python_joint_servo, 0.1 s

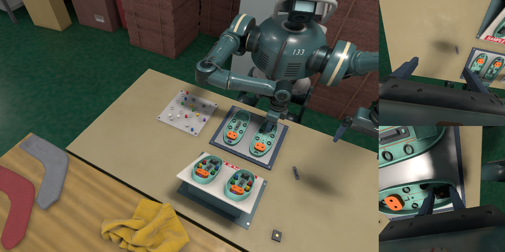R joints 89 2 -89 105 -90 91 11, 311 74 30, -1 -1 -100, -100 -3 1, 37. L joints -31 139 39 78 131 -96 19, 471 342 271, -1 -1 -100, 0 -100 1, 110. Torso joints 262. Base. Camera 1094 148 897, -54 -33 -77, -52 86 -1
right.servo_j([1.551, 0.042, -1.553, 1.839, -1.576, 1.596, 0.201])
right.gripper.move(0.037)
left.servo_j([-0.533, 2.420, 0.676, 1.358, 2.278, -1.672, 0.328])
left.gripper.move(0.110)
torso.move(0.262)
base.move(0.000, 0.000, 0.000)

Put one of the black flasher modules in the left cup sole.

right.servo_j([1.569, 0.044, -1.533, 1.847, -1.561, 1.608, 0.207])
right.gripper.move(0.034)
left.servo_j([-0.533, 2.420, 0.676, 1.359, 2.278, -1.671, 0.329])
